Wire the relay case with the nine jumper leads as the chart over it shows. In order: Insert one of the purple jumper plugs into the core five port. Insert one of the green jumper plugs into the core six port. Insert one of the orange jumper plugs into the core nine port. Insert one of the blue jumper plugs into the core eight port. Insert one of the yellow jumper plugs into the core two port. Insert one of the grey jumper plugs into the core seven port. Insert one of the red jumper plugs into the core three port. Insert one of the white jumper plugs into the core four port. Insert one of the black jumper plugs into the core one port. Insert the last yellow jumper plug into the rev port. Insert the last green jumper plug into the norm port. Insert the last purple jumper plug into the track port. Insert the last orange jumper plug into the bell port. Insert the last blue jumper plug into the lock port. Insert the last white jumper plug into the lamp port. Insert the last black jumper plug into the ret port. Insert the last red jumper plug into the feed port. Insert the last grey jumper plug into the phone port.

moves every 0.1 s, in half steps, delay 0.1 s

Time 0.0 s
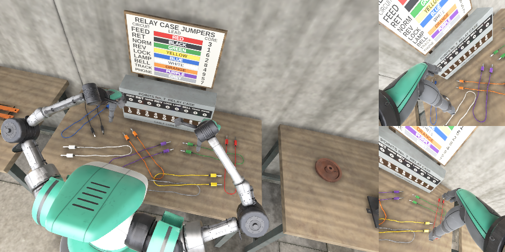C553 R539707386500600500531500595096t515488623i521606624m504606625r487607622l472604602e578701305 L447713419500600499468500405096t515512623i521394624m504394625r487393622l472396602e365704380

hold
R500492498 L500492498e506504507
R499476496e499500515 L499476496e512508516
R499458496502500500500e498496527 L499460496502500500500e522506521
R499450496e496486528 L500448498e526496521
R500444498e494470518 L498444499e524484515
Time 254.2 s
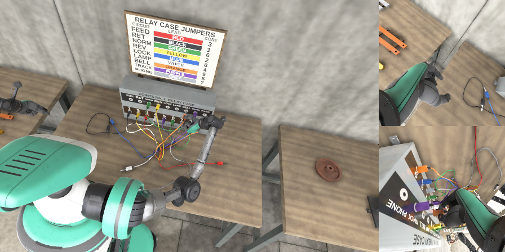C553 R525755448437519575485592464000t509537623i517559626m507545563r490543556l478542551e527749347 L346760447573567511554452431027t515483625i516424625m506457574r490460566l479461560e307748347

R505498526
R503498516
hold
hold
hold
R501498508t510528487i504469484r500500501
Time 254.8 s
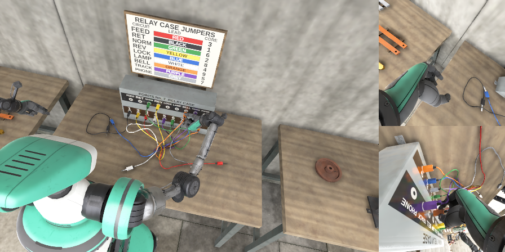C553 R526755452437519575485592464000t508538623i517559626m507545563r490543556l478542551e526746351 L346760447573567511554452430027t515483625i516424625m506457574r490460566l479461560e307748347

R502498510t508514495i502483493m500499505r500499502l500500502
R499498506t507497501i499500499m500499509r500499505l501497505
R498498498t507491502i498506500m500500508r500498505l501497507
R498500480t508489502i498506500m500500506r500499504
R501498463t505491501i498505500l500500504
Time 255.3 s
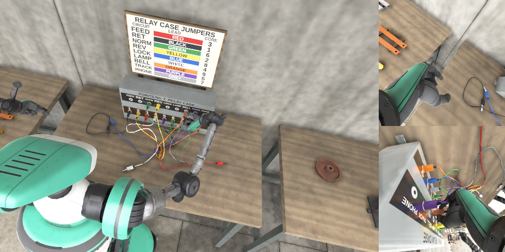C553 R526754452437519575485592464006t513532624i516563625m507544571r490541561l479539557e526746352 L346760447573567511554452431027t515483625i516424625m506457574r490460566l479461560e307748346

R502488467t501497500r500500502l500500502
R503478485t499500500i499501500m500500501r500500502
R503482506t499502500i500499500r500500502
R503490516r500500502
R502494522
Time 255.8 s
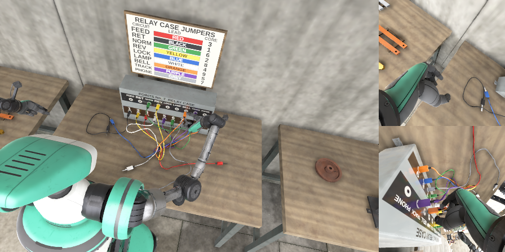C553 R527751448437519575485592464012t515528625i515566626m507544574r490541564l478539559e528748348 L346760447573567511554452430027t515483625i516424625m506457574r490460566l479461560e307748347

R504494524r500499501
R505492528r500499501
R506494531i501494499
R501498530i502490499
R498500525i502487498
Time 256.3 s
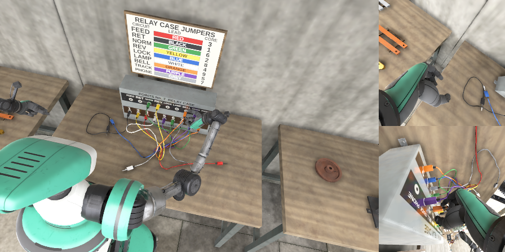C553 R529750452437520575485592463016t516528625i514574626m507544574r490540566l478539559e527743353 L346759446573567511554453430027t515483625i516424625m506457574r490460566l479461560e307748347

Ri502487498
Ri501488498
Ri501488498
R491492506502500502500i501487497
Ri501487497
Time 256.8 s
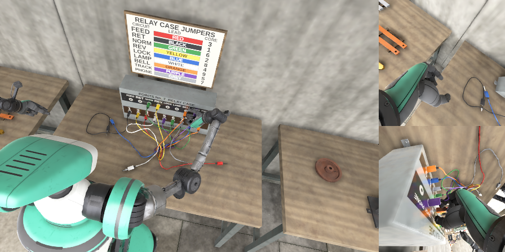C553 R529751454437520575485592463013t516528625i515569626m507544574r490540566l478539559e527743354 L346760447573567511554452430027t515483625i516424625m506457574r490460566l479461560e307748347

R489504504i501486497
R487518498i501486497
R484520481i501487497
R483510462
R487492462i500499499
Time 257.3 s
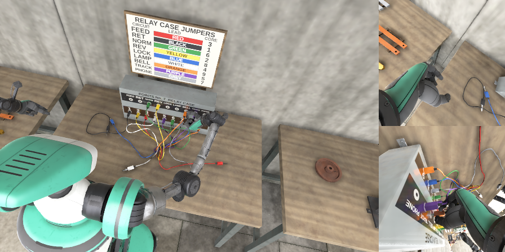C553 R527755450437519576484592464006t516528625i517555623m507544574r490540566l478539559e527748350 L346760447573567511554452431027t515483625i516424625m506457574r490460566l479461560e307748346

R494478479i499503501
R500478498i499506502
R502488512i499508502
R504494522i499507502
R507496525i499505501
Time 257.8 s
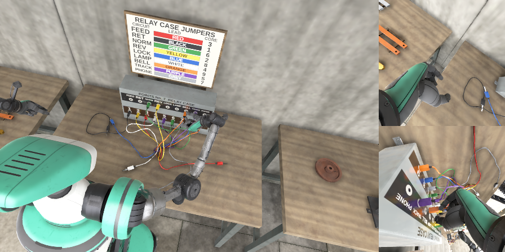C553 R527751449437519575484592464009t516528625i516561625m507544574r490540566l478539559e528747349 L345760447573567511554452431027t515483625i516424625m506457574r490460566l479461560e307748346

R506496531i500503501
R505498538i500501500
R503502538i501498500
Ri501494499
R500512533i502490499
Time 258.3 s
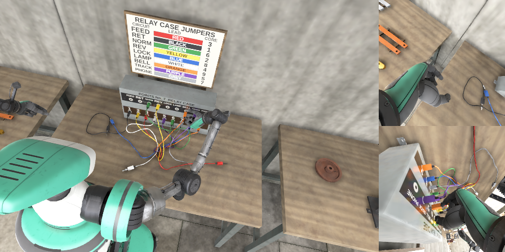C553 R528748450436520574484591462016t515528625i513574626m507544574r490540566l478539559e527742354 L345759445574567511554453430027t515483625i516424625m506457574r491460566l479461560e307748346

Ri502488498
Ri503486498
R498510533i503485498
R498504535i503483497
R498502535i503482497
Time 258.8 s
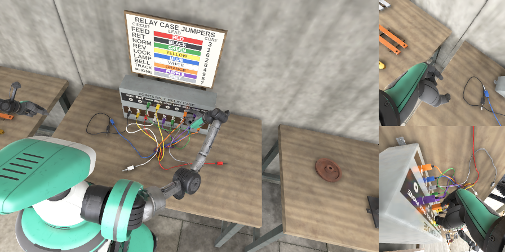C553 R528748450435521574484591461016t515528625i514574626m507544574r490540566l478539559e527742355 L345759445573567511554453430027t515483625i516424625m506457574r491460566l479461560e307748347

R498504535i504479496
Ri504477496
Ri504475495
Ri505473494
R498502535i505472493
R498498533i505473493
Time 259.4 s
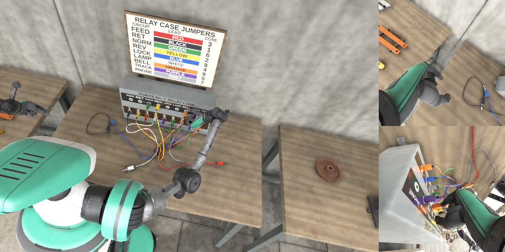C553 R529748451436521574485591461014t515528625i514572626m507544574r490540566l478539559e527741355 L345759445573567511554453430027t515483625i516424625m506457574r490460566l479461560e307748347

R500494524i504478493
hold
hold
Ri505475492
Ri505475491
R501500508504502499500t499494499i504480492
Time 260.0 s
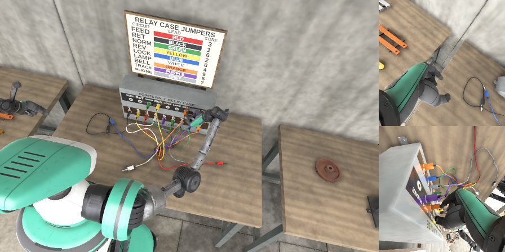C553 R528748452436521574485591461012t516528625i514568626m507544574r490540566l478539559e527741356 L346759446573567511554452430027t515483625i516424625m506457574r490460566l479461560e307748347

R501502486502500500500t500489500i504486494
R511496457500500500500i502499498
R523484427t500494500i498521505e533520437
R511464417501498496500i497521505e549500424
R482450424501492492500i497516503e554480425
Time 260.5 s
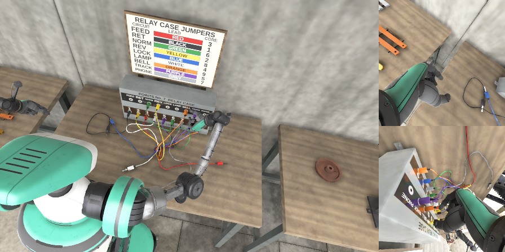C553 R531746443436521574485591461021t515518625i517565624m507544574r490540566l478539559e530744349 L346760447573567511554452431027t515483625i516424625m506457574r490460566l479461560e307748347

R447452463501484484500e538466461
R424464506500476476500e510466512
R413470536501474471500
R410472543501474469500e484466560
R412472542503474469500e482460560
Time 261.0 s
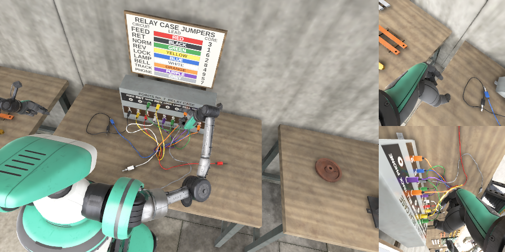C553 R515737440430533564509592461027t515518624i515576625m507544574r490540566l478539559e536738344 L346760447573567511554452431027t515483625i516424625m506457574r490460566l479461560e307748346

R413472538504476469500
R413474538505476471500
R411476539507476470500e466460559
R413484536506476468500e469458550
R416490532508478468500e464466547
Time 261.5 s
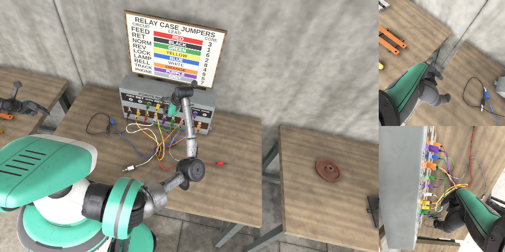C553 R493731449429551550541586471027t515517624i515576625m507544574r490540566l478539559e529728360 L346760447573567511554452431027t515483625i516424625m506457574r490460566l479461560e307748347

R419500525509478470500e461480542
R421506523511476470500
R422518518511476470500
R423524514511478472500
R425534510513478473500
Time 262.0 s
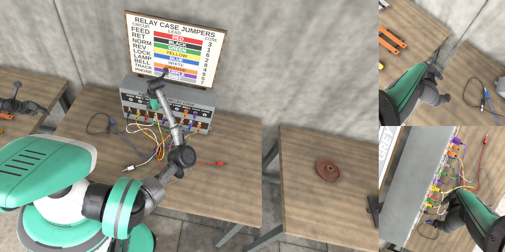C553 R472734455436566540568573489027t515518624i515576625m507544574r490540566l478539559e520723370 L346760447573567511554452431027t515483625i516424625m506457574r490460566l479461560e307748347

R428540505515478473500
R429550501517478470500
R430554496517478472500
R430560495517480472500e479514508
R432560496519480472500
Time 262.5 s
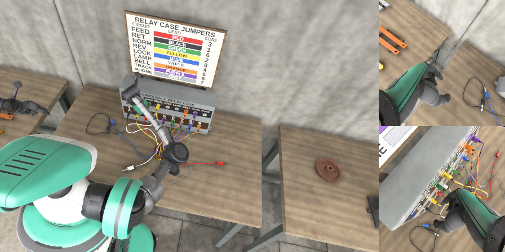C553 R454746455446575539584554512027t515517624i515576625m507544574r490540566l478539559e512726374 L346760447573567511554452431027t515483625i516424625m506457574r490460566l479461560e307748347

R430560496519480472500
R430562494520480474500
R430562495522480474500
R430562493524480475500
R430564493524482475500
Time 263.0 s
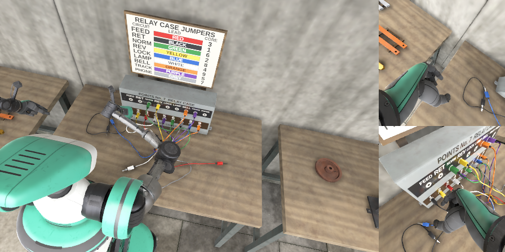C553 R437762455458579544589528535027t515518624i515576625m507544574r490540566l478539559e504730377 L346760447573567511554452431027t515483625i516424625m506457574r490460566l479461560e307748346

R430566495524482475500
R434568506522484478500
R443572521519488482500
R458566536514492487500
R474558545
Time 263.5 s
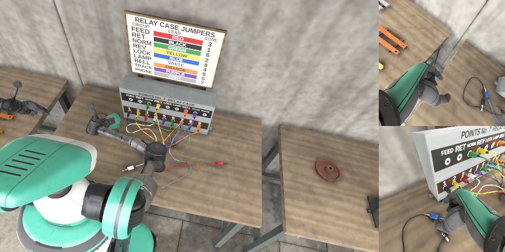C553 R420780457466577554586503550027t515518624i515576625m507544574r490540566l478539559e491737379 L346760447573567511554452431027t515483625i516424625m506457574r490460566l479461560e307748346

R489540541
R497526529
R501512516502500500500
hold
hold
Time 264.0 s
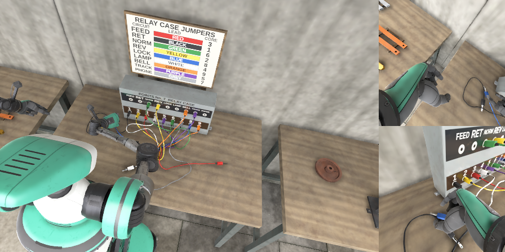C553 R418788465467577555586500552027t515518624i515576625m507544574r490540566l478539559e482740379 L346760447573567511554452431027t515483625i516424625m506457574r490460566l479461560e307748346

hold
hold
R508522499498502502500t500505500i500496500e504502499
R514542497t500511500i500490500
R514550497t500513500i500488500
R506542499500502500500t500511500i501488500
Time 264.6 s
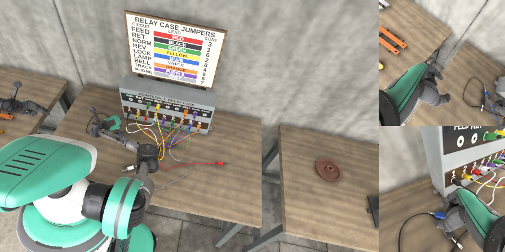C553 R420794464467577555586501551014t515526624i515568626m507544574r490540566l478539559e482742378 L346760447573567511554452431027t515483625i516424625m506457574r490460566l479461560e307748347

R502526498t500502500i500496500
Rt500505498i501493498m500500499r500500499l500500499
Rt499500500i500497500m499500500r499500500l501500500
Rt499503500i500497500r500500501
Rt500501500i500498500r500500501
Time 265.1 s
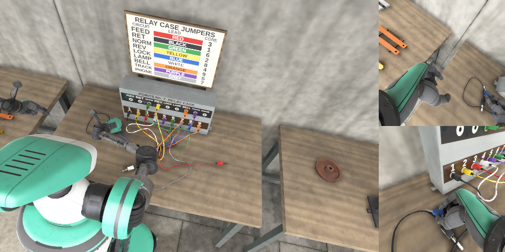C553 R420797464467577555587501550005t515532624i516560625m506544574r490540566l479539559e481743377 L346760447573567511554452430027t515483625i516424625m506457574r490460566l479461560e307748347

Rt501511497i502489496m500500498r500501498l500500498
Rt502519494i503482493m501500497r500500497
R500500500t501520494i503481493r500500497l501500497
Ri503482493m500500497r500500497l501501497
Rm500500497r500500497
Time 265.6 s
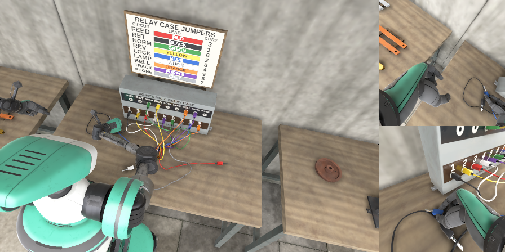C553 R420797464467577555587501550002t515534624i516558625m507544571r490540563l479539557e481743377 L346760447573567511554452431027t515483625i516424625m506457574r490460566l479461560e307748347

Rt502519493i503481493m500500497r500500497l500500498
Rm500500497r500500497l500500498
R500496498
R501472496m500500497r500501497l500501498
R501446492t501517494i503482493m500500497l500501498e520478509
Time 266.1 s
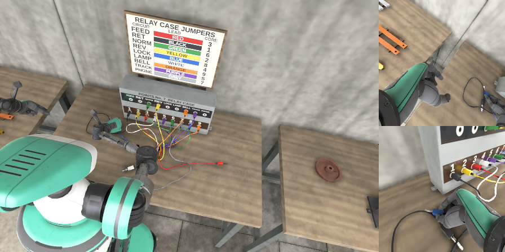C553 R420797464467577555587501550002t515534624i516558625m507544567r490540559l479540553e482743377 L346760447573567511554452431027t515483625i516424625m506457574r490460566l479461560e307748347

R504430479t502515495i503484494e532474508
R508428464t502514496i503485495m500501497r500501498l500501499e540476505
R518428454497502505500t501513496i502486495l500501499e549480499
R526426451494506509500i502487495r499501499e552480497
R542418462491512516500t501512496i501488496r499502499e554480494
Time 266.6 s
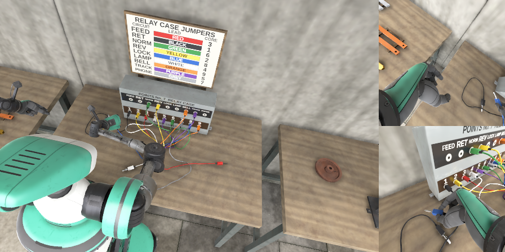C553 R422780456466577555587503549003t515534624i516558626m507545563r490542556l478542551e490738379 L346760447573567511554452430027t515483625i516424625m506457574r490460566l479461560e307748347

R555412476488518523500t501511497i502490497e553480492
R561410487485522527500e551478491
R563410490485522529500t501510497e547478491
R564408492485522531500i501490497e545480490
R563410490486522533500t501508498i501491497e541482489
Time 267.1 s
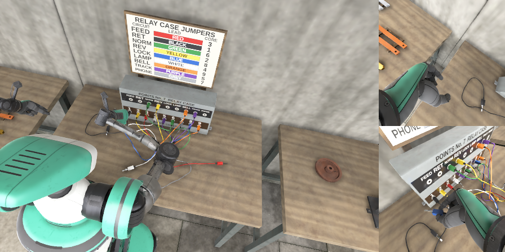C553 R436757450459575552590526533003t515534624i516559626m507545563r490543556l478542551e503733377 L346760447573567511554452431027t515483625i516424625m506457574r490460566l479461560e307748347

R563410490488522533500t501507498i501492497m500500501r500500501e536482487
R565416490489522530500l500500501e534484486
R565428490492522532500t501507498i501493498m500499502r500499501e535492481
R565442490494522532500t501510497i501490497e537496479
R567460488494522532500t502514495i502486495
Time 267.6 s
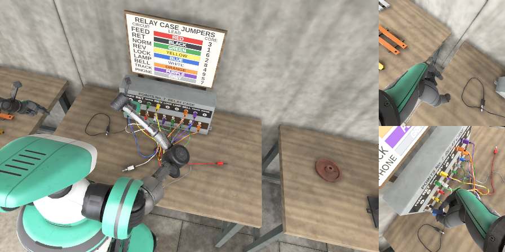C553 R452736448449566555583554513003t515534624i516559626m507545564r490543557l478542552e513729373 L346760447573567511554452430027t515483625i516424625m506457574r490460566l479461560e307748347

R571474487494522532500m500500499r500501499
R573492487496524533500t502513496l501500499
R573506487498524533500t502514496i503485495m500501499
R575526486500522533500t502516495i503484494
R577540486500522533500e550534428
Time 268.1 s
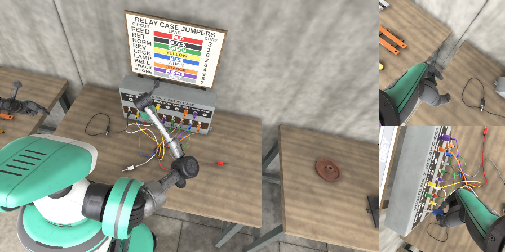C553 R470732445444553564565576495003t515534624i516559626m507545563r490543556l478542551e524733363 L346760447573567511554452430027t515483625i516424625m506457574r490460566l479461560e307748347

R578554484500522533500t502515495
R578560484501522530500t502514496i502486495m500500499
R579566486503522530500t502513496
R574564493505520530500
R563558511504518524500t502512496i501487495
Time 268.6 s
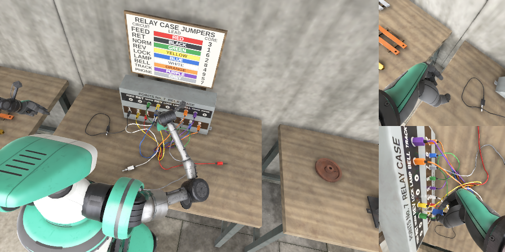C553 R491748442445534576537592486003t515534624i517559626m507545562r490543556l478542551e536743338 L346760447573567511554452430027t515483625i516424625m506457574r490460566l479461560e307748347

R549546526503512516500i501488496
R528528531501508508500t502511497
R513514526
R503504516t502512496
R501500506500500500500
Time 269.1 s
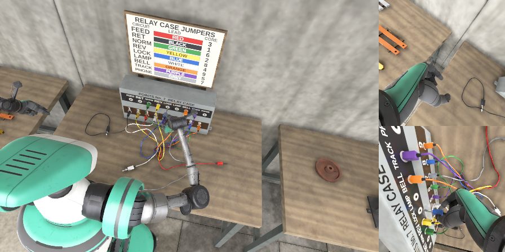C553 R499755448447529580528595485003t515534624i516559626m507545562r490543556l478542551e536746337 L346760447573567511554452431027t515483625i516424625m506457574r490460566l479461560e307748347

Rt501511496i501489496
hold
Rt501512497i502488496
Rt502516495i503485494
Rt502519494i503482493
